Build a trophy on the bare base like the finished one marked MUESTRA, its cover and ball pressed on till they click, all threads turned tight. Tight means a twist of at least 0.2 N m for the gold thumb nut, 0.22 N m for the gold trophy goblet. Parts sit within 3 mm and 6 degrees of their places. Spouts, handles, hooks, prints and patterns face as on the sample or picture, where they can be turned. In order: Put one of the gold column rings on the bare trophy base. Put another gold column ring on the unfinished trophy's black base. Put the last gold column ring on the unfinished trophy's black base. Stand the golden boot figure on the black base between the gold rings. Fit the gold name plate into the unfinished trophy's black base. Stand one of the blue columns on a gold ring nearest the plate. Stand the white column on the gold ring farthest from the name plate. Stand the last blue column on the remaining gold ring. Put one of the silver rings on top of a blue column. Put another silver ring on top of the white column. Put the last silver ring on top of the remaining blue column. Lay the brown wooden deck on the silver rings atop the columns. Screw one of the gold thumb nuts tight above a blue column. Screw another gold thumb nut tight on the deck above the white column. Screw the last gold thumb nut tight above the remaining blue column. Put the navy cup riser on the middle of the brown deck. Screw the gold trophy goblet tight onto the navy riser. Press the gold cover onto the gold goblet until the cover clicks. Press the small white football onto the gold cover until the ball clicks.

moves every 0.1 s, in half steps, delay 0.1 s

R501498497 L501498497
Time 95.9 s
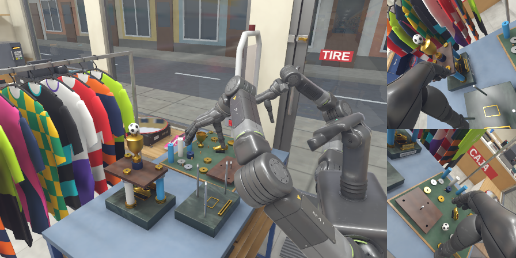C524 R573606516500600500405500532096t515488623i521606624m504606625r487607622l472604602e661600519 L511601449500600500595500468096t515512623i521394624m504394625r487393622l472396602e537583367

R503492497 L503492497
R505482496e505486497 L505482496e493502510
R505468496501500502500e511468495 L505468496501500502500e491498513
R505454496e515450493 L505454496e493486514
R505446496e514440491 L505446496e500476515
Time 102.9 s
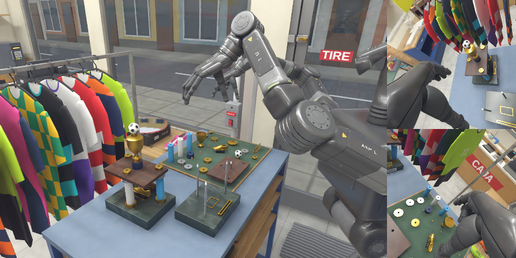C524 R538595552495600491403498523072t515488623i515605624m506544574r490540566l479539560e638572561 L510558437500600500600500502096t515512623i521394624m504394625r487393622l472396602e560557380

R472604520e483560515
R468604506501500497500e475558512
R466600494501498497500e471554509
R466596483503494497500e466550507
R466586474505492497500e467542504
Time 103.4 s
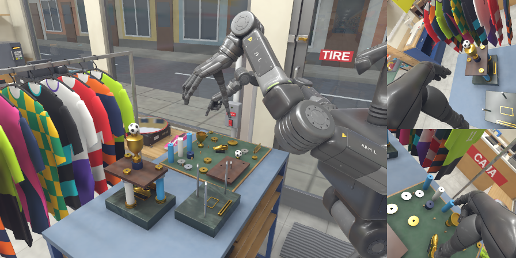C524 R531620554498600491403500523072t515488623i515605624m506544574r490540566l479539560e632586563 L510558437500600500600500502096t515512623i521394624m504394625r487393622l472396602e560557380

R467578467505490497500e466534503
R470572463505490497500
R470562463506488499500
R474552463509488500500
R478540466507490501500e472518497
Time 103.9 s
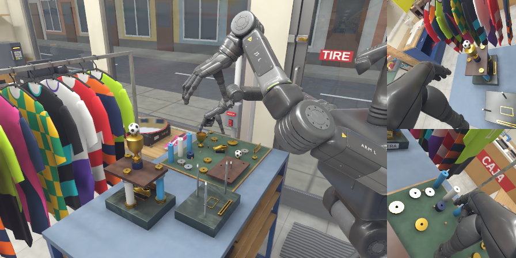C524 R523637546500600496401501514072t515488623i515605624m506544574r490540566l479539560e623594563 L510558437500600500600500502096t515512623i521394624m504394625r487393622l472396602e560557380

R482530471506492499500e479506497 Le501498502
R487522477504492500500
R492514482
R497508488503496501500
hold
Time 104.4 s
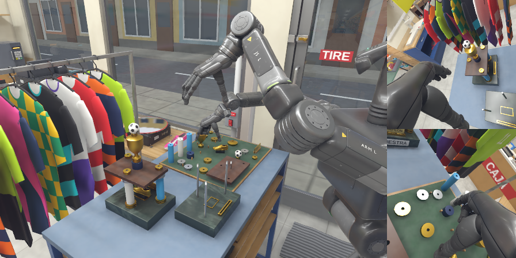C524 R519643542500600500400500509072t515488623i515605624m506544574r490540566l479539560e619595563 L510558437500600500600500502096t515512623i521394624m504394625r487393622l472396602e560557380

hold
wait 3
R503496497
R505494496
hold
hold
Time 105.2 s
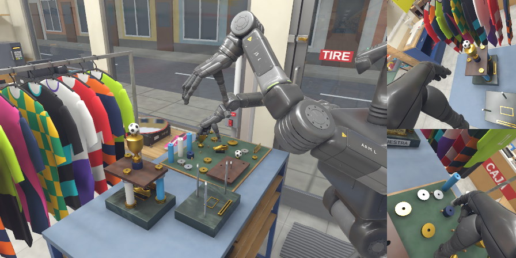C524 R520643541500600500400500508072t515488623i515605624m506544574r490540566l479539560e619595563 L510558437500600500600500502096t515512623i521394624m504394625r487393622l472396602e560557380

hold
R501496497t500503501i500493502 L504510485503506503500e493512475
R501498497t500508501i500487501 L505526469508512503500e486522436
R503524497t500511501i500485501 L507548444515520504500e481538388
R502552495t500512501i500489500 L509562430520528504500e489548357
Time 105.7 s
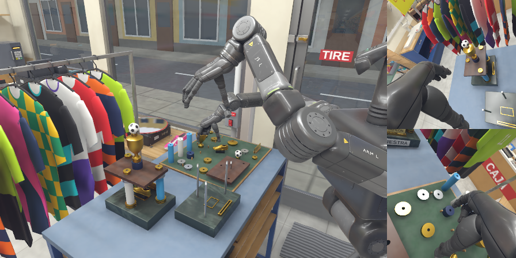C524 R520644542500600500400500508057t515496624i515592625m506544574r490540566l479539560e619596563 L510562433498600504600502495096t515512623i521394624m504394625r487393622l472396602e558561368

R503574497t500512500i500489500 L511576420522532505500e496572352
R501572497t500511500i500495500 L513578419523534507500
R503556501t500510500i500496500 L514580421525534506500
R503538501t500503500i500495500 L514578421525534506500
R502516499t501518498i502478497m500500498r500501498l500501498 L514578421522534505500e540620396
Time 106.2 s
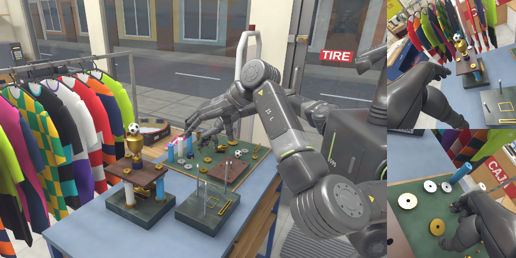C524 R520659541500600500400500508036t515511625i515581626m506544574r490540566l479539560e618598562 L513582415497597524594511469096t515512623i521394624m504394625r487393622l472396602e560584334

Rt500502500i500498500m501500500r500501500l501500500 L513578419523534507500
Rt500505500i500498500m500500501 L511580418523534507500
R503498497t499495500i499510501m500500501r500500501l500500501 L511580418523534507500
L509578419523534507500
L510578421523534507500
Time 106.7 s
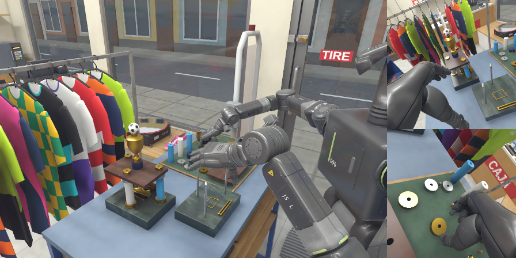C524 R520660541500600500400500508030t515516624i515578626m506544574r490541566l479539560e618598562 L515601396501590543581525447096t515512623i521394624m504394625r487393622l472396602e576609314

L509576423522532505500
Rt500499500 L508574426522532505500
L506558442518526505500
L506540460511518504500
L504520480505510502500
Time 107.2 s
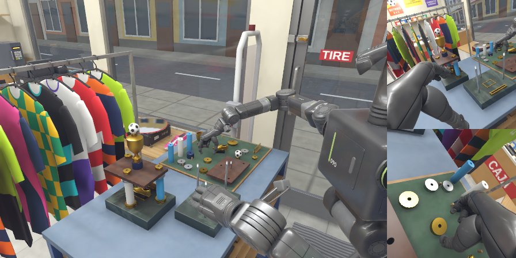C524 R520660541500600500400500508032t515514624i515579626m506544574r490541566l479539560e618598562 L517616381508583556566538435096t515512623i521394624m504394625r487393622l472396602e589622307

hold
L501500497500500500500
L502498499
hold
hold
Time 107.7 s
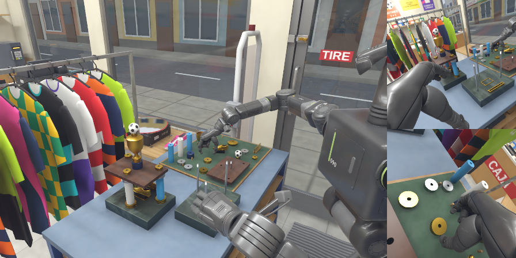C524 R520660541500600500400500508032t515514624i515579626m506544574r490541566l479539560e618598562 L517617380509582556565538434096t515512623i521394624m504394625r487393622l472396602e590623307

hold
R500498500 L501498497
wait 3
R500510496
R500524496
R500540496
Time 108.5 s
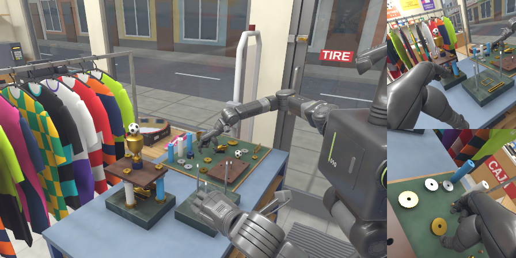C524 R519663541500600500400500508032t515514624i515579626m506544574r490541566l479539560e618599562 L517617380509582556565538434096t515512623i521394624m504394625r487393622l472396602e590623307

R499544498
R501542497
R501532497
R501516497
R502504499
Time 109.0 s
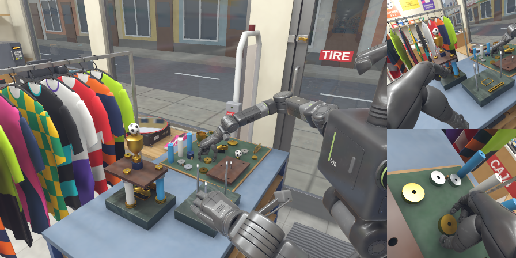C524 R519671541499600500400499508032t515514624i515579625m506544574r490541566l479539560e616601562 L517617380509582556565538434096t515512623i521394624m504394625r487393622l472396602e590622307

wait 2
Rt500503500i500497500
Rt500508500i500492500
Rt500502500i500498500
Rt501507499i501492499m500500498r500500499l500500499
Rt501512498i501488498m500500497r500500497l501500497
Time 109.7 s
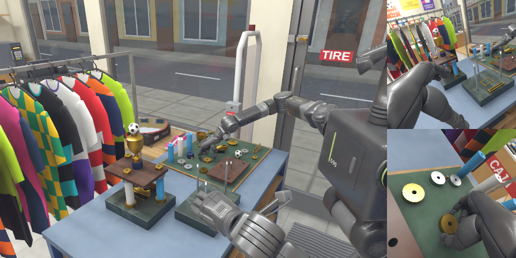C524 R519671540499600500400499508026t515518624i515576625m506544574r490541566l479539559e616601562 L517617380509582556565538434096t515512623i521394624m504394625r487393622l472396602e590623307

Rt501513498i501487498m500500497
Rt500511498i501488498m500500497r500500497l501500497 L502498499
R503502501501500497500m500500497r500500497
Ri502488498m500500497l500500498
R502500499t501511498m500500497r500500497l500500498
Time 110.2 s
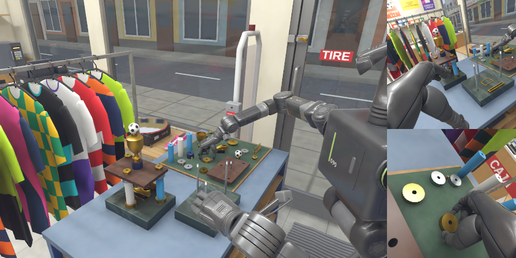C524 R519671540500600500400500508020t515523624i515572625m506544569r490540561l479539555e616601562 L518617380509582556565538434096t515512623i521394624m504394625r487393622l472396602e590623307

R503486497m500500497l500500498
R503470488m500500497r500501497l500501498
R498450463
R495440432i501488498m500501498r499501498l500501498e484490499
R492436407e468500493
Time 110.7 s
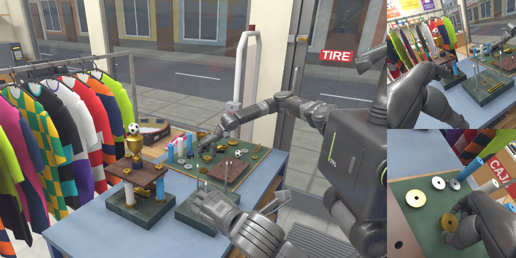C524 R519664534500600500400500508021t515523624i516572625m506544564r490541557l479541552e615600562 L517617380509582556565538434096t515512623i521394624m504394625r487393622l472396602e590623307

R492436398e460506490
R493438395m500501499r500501499l500501499e452510487
R492436396
R492438398
R491436394
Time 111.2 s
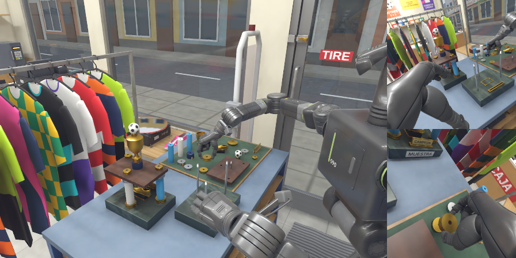C524 R517649510500600500400500508021t515523624i515572625m506546563r490542556l478542551e602602558 L517617380509582556565538434096t515512623i521394624m504394625r487393622l472396602e590623307

R493438395
R492438398
R493438395500498500500
R494438397
R493436395e416484437
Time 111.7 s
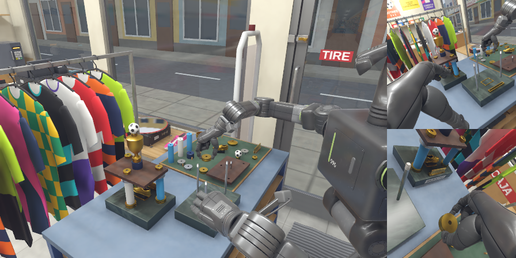C524 R514634484500600500400500508021t515523624i515572625m506546563r490542556l478542551e582603547 L517617380509582556565538434096t515512623i521394624m504394625r487393622l472396602e590623307

R494436397e416476429
R494438397e421472424
R494440397e425472418
R492436396e430464411
R494436397
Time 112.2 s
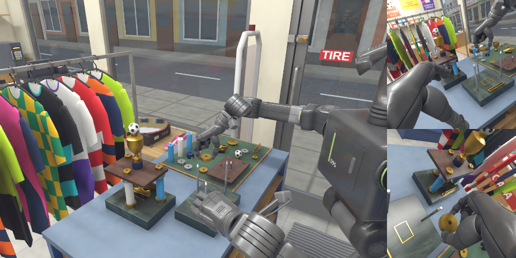C524 R512620459501600500400501508021t515523624i515572625m506546563r490542556l478542551e563596528 L517617380509582556565538434096t515512623i521394624m504394625r487393622l472396602e590623307

R495438399
R495442399498498501500e458448409 Le500502500
R493458400e467444414 Le498502501
R495484408e475460421
R498530439
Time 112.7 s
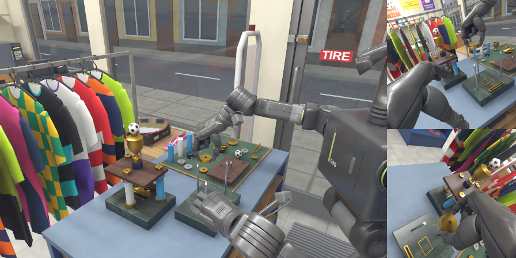C524 R510609434501600500400501507021t515523624i515572625m506546563r490542556l478542551e553585506 L517617380509582556565538434096t515512623i521394624m504394625r487393622l472396602e590622307

R500562471
R501570497
R502550504
R502526504
hold
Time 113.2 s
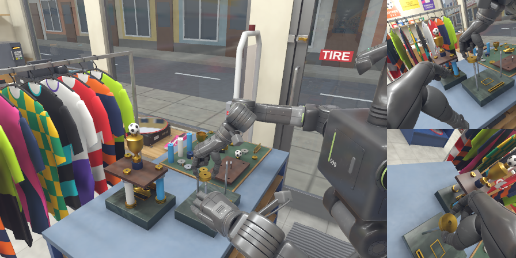C524 R510621431500600500400500507021t515523624i515572625m506546563r490542556l478542551e552591504 L517617380509582556565538434096t515512623i521394624m504394625r487393622l472396602e590622307

hold
hold
hold
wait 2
R503498507
hold
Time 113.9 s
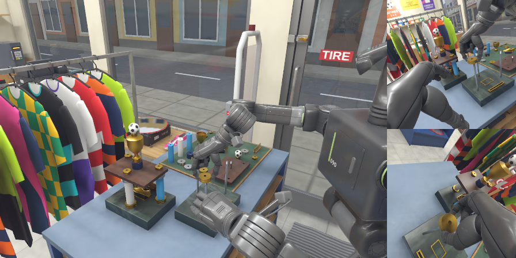C524 R510622430500600500400500507021t515523624i515572625m506546563r490542556l478542551e552592505 L517617380509582556565538434096t515512623i521394624m504394625r487393622l472396602e590622307

hold
hold
R506504504501500502500
R510510502502500504500
R508514503
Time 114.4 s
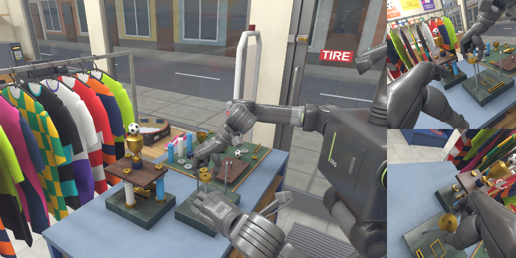C524 R511623431499600500400499507021t515523624i515572625m506546563r490542556l478542551e553592505 L517617380509582556565538434096t515512623i521394624m504394625r487393622l472396602e590622307

R505512502
R503510503
R503508503
hold
hold
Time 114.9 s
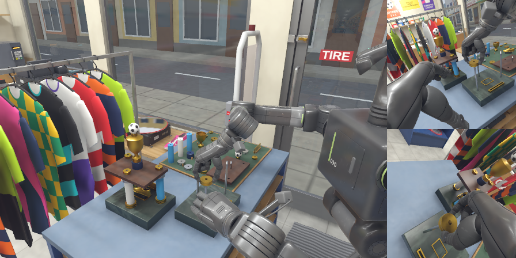C524 R511625431499600500400499507021t516523624i515572625m506546563r490542556l478542551e553594506 L517617380509582556565538434096t515512623i521394624m504394625r487393622l472396602e590622307

hold
R502512504496500502500
R502526504490500502500
R503536505479500503500e512534532
R502532508470500503500e520538548
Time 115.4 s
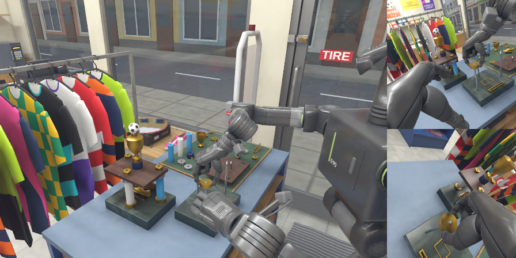C524 R511630431498600494400498507021t516523624i515572625m506546563r490542556l478542551e554598509 L517617380509582556565538434096t515512623i521394624m504394625r487393622l472396602e590622307

R502530510463500502500
R502530510461500502500
R502540510464500503500
R502550510470498503500
R503564507483498501500
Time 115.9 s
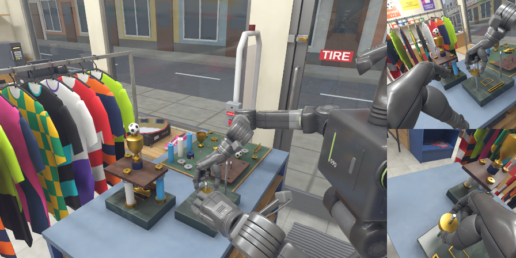C524 R511639432496594466400498507021t516522624i515572625m506546563r490542556l478542551e561610521 L517617380509582556565538434096t515512623i521394624m504394625r487393622l472396602e590623307

R502570504491500500500
R503574503e513534505
R503570503
R503560503
R502550504
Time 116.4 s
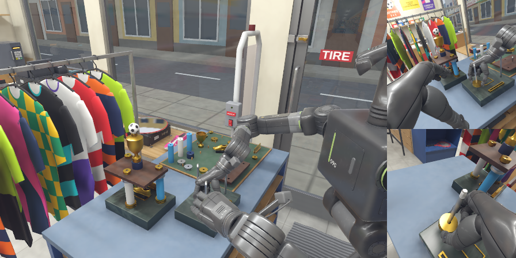C524 R511656432496593462400499507021t516523624i515572625m506546563r490542556l478542551e565619523 L517617380509582556565538434096t515512623i521394624m504394625r487393622l472396602e590623307

R502538504
R502530504
hold
hold
hold
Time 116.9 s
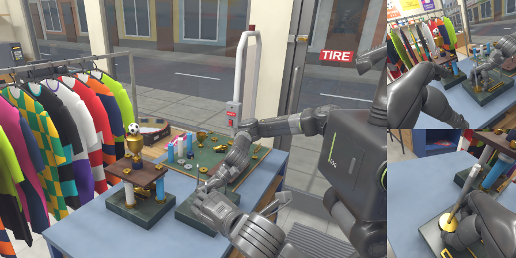C524 R511662432496593462400498507021t516523624i515572625m506546563r490542556l478542551e566622523 L517617380509582556565538434096t515512623i521394624m504394625r487393622l472396602e590623307

R501502502t499508499i501491498r500501500
Rt499503500i500497500
Rt500499500i500501500r500499500
Rt500499500i500501500r500499500
Rt500498500i500502500
R503498501t499497500i500502500
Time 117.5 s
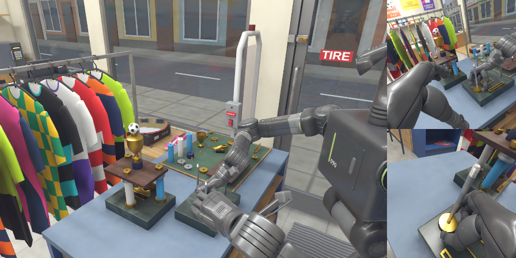C524 R511662432496593462400499507023t517522624i515574625m506546563r490542556l478542551e566622523 L517617380509582556565538434096t515512623i521394624m504394625r487393622l472396602e590623307

R503482501t499493500i500506500m500499502r500500501l500499501
R503460501t499492500i500507500m500499505r500498503l501497503
R503426501501500502500t499495501i500504500m500500506r500499506l500499504e486460504
R503400501m500500506r500499504l500499503
R503382501t499500500m500499505l501500505
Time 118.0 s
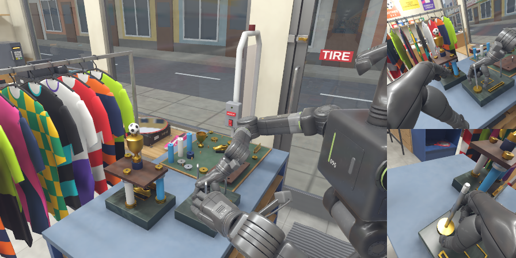C524 R511650432495593463400498507034t516514625i515580626m506545569r490540561l478540554e564616523 L517617380509582556565538434096t515512623i521394624m504394625r487393622l472396602e590623307

R502376504i500499500m500499504r500500502
R505374515m500499503r500500502l501500504
R506378532502500499500r500500502l500500502e496432515
R509398562504500498500m500500501r500500502
R512422587506500499500r500500502
